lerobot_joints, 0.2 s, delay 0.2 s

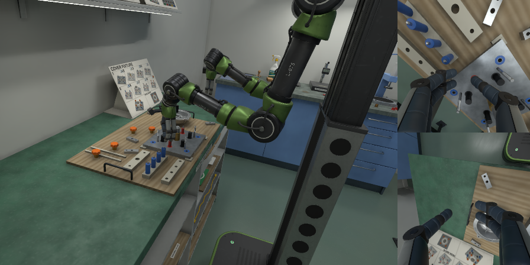R joints -3 -2 117 -58 -93 -117, 469 -339 203, 9 -33 -94, -24 91 -34, 42, tips 0 -30 145, 12 29 147, -12 29 147. L joints -10 2 102 21 -74 144, 506 111 97, -5 5 -100, 69 -72 -7, 25, tips 0 22 145, 12 -21 147, -12 -20 147. Torso joints 774. Base. Camera 142 983 560, 23 -88 -41, -94 -31 12
{"right_j1.pos": -3.3, "right_j2.pos": -2.3, "right_j3.pos": 117.3, "right_j4.pos": -58.1, "right_j5.pos": -92.9, "right_j6.pos": -117.2, "right_grip.pos": 33, "right_thumb_x.pos": 0.0, "right_thumb_y.pos": -29.9, "right_thumb_z.pos": 145.3, "right_index_x.pos": 11.5, "right_index_y.pos": 28.9, "right_index_z.pos": 146.6, "right_middle_x.pos": -11.5, "right_middle_y.pos": 28.9, "right_middle_z.pos": 146.6, "left_j1.pos": -10.2, "left_j2.pos": 1.9, "left_j3.pos": 101.6, "left_j4.pos": 21.0, "left_j5.pos": -73.9, "left_j6.pos": 143.7, "left_grip.pos": 20, "left_thumb_x.pos": 0.0, "left_thumb_y.pos": 21.5, "left_thumb_z.pos": 145.5, "left_index_x.pos": 11.5, "left_index_y.pos": -20.7, "left_index_z.pos": 146.7, "left_middle_x.pos": -11.5, "left_middle_y.pos": -20.1, "left_middle_z.pos": 146.9, "t1.pos": 773.9, "forward.pos": 0.0, "left.pos": 0.0, "turn_left.pos": 0.0}

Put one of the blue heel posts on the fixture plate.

{"right_j1.pos": -3.3, "right_j2.pos": -2.2, "right_j3.pos": 117.2, "right_j4.pos": -58.1, "right_j5.pos": -92.9, "right_j6.pos": -117.2, "right_grip.pos": 33, "right_thumb_x.pos": 0.0, "right_thumb_y.pos": -29.7, "right_thumb_z.pos": 145.8, "right_index_x.pos": 11.5, "right_index_y.pos": 29.4, "right_index_z.pos": 146.9, "right_middle_x.pos": -11.5, "right_middle_y.pos": 29.4, "right_middle_z.pos": 146.9, "left_j1.pos": 8.3, "left_j2.pos": -2.6, "left_j3.pos": 106.8, "left_j4.pos": 22.3, "left_j5.pos": -72.1, "left_j6.pos": 143.7, "left_grip.pos": 24, "left_thumb_x.pos": 0.0, "left_thumb_y.pos": 23.8, "left_thumb_z.pos": 145.4, "left_index_x.pos": 11.5, "left_index_y.pos": -23.4, "left_index_z.pos": 146.7, "left_middle_x.pos": -11.5, "left_middle_y.pos": -22.7, "left_middle_z.pos": 146.8, "t1.pos": 773.9, "forward.pos": 0.2, "left.pos": 0.0, "turn_left.pos": 0.0}
